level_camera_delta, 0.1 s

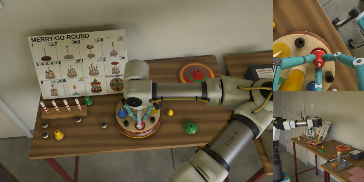R -24 885 483, 1 100 -1, -86 0 -50, 14, tips 0 -12 199, 11 7 199, -13 8 199. Base. Camera 979, -4 81 58, 100 4 0

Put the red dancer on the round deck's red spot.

R500506500500500500486t500511496i485491494m515490493 B500500500
